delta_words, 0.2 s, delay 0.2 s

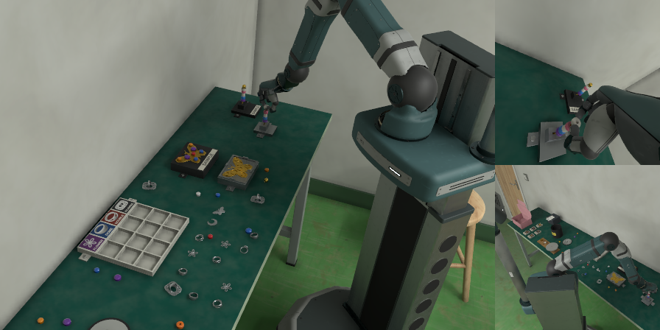R 126 993 1652, -3 100 4, -50 -5 86, 7, tips 18 29 106, 18 59 108, 7 43 72. Base. Camera 1083, 4 60 80, 100 -6 0

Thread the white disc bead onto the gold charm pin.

R down 8 tipaway 0 close 1t500500500i500498500m500500500 B500500500
